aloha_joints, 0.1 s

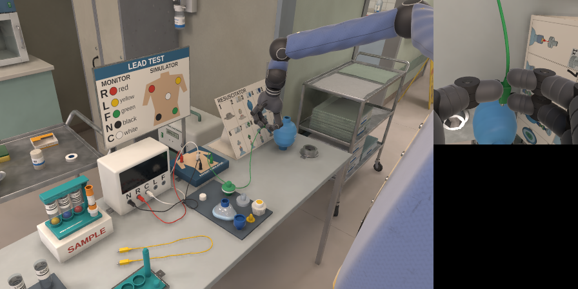R joints 100 55 -116 96 -67 -10 128, 822 -492 191, 20 -13 -97, 98 5 20, 3, tips 0 -14 158, 15 10 160, -15 13 161. Torso joints 809. Base. Camera 31 584 862, 61 -61 -50, -69 -72 2
[1.747, 0.961, -2.032, 1.676, -1.175, -0.174, 2.229, 0.02, 0.000, -0.014, 0.158, 0.015, 0.010, 0.160, -0.015, 0.013, 0.161, 0.809, 0.000, 0.000, 0.000]

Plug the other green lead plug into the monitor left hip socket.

[1.780, 0.910, -2.034, 1.678, -1.127, -0.185, 2.122, 0.00, 0.000, -0.005, 0.153, 0.015, 0.004, 0.156, -0.015, 0.004, 0.156, 0.807, 0.000, 0.000, 0.000]
